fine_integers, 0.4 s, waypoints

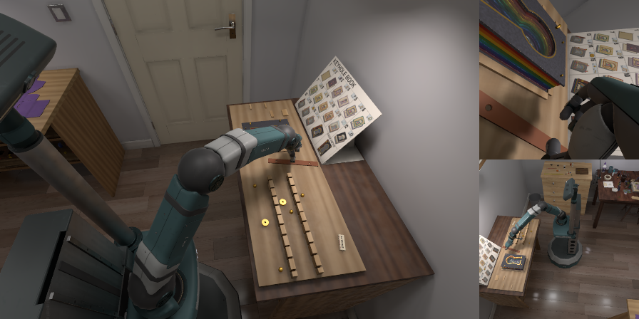R 588 409 68, 26 -15 -96, 51 86 1, 18, tips 16 23 106, 17 70 107, 6 43 74. Base. Camera 268 -174 811, 9 63 -77, 99 -17 -2
58786,40927,6808,7620,27469,-1050,1827,1636,2320,10609,1689,6991,10748,628,4304,7371,0,0,0

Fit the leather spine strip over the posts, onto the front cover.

58628,40956,1216,7641,27456,-1073,1948,1632,2265,10620,1652,7037,10755,625,4297,7398,26,0,4
